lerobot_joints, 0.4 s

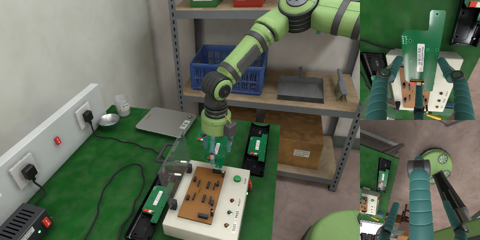R joints 105 11 -81 93 -75 101 -95, 412 25 358, 0 0 -100, 0 -100 0, 102. L joints 100 10 124 83 75 56 -110, 409 527 105, 2 1 -100, -39 -92 -2, 70. Torso joints 747. Camera -75 938 674, 70 -43 -57, -57 -82 -8
{"right_j1.pos": 104.6, "right_j2.pos": 11.1, "right_j3.pos": -80.8, "right_j4.pos": 93.4, "right_j5.pos": -74.7, "right_j6.pos": 100.8, "right_j7.pos": -95.1, "right_grip.pos": 100, "left_j1.pos": 99.7, "left_j2.pos": 10.4, "left_j3.pos": 123.9, "left_j4.pos": 83.5, "left_j5.pos": 75.3, "left_j6.pos": 55.9, "left_j7.pos": -109.7, "left_grip.pos": 69, "t1.pos": 747.2}

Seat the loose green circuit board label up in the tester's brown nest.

{"right_j1.pos": 104.6, "right_j2.pos": 11.1, "right_j3.pos": -80.8, "right_j4.pos": 93.3, "right_j5.pos": -74.7, "right_j6.pos": 100.9, "right_j7.pos": -95.1, "right_grip.pos": 100, "left_j1.pos": 97.3, "left_j2.pos": 25.8, "left_j3.pos": 120.9, "left_j4.pos": 73.5, "left_j5.pos": 73.7, "left_j6.pos": 58.6, "left_j7.pos": -117.5, "left_grip.pos": 58, "t1.pos": 747.2}
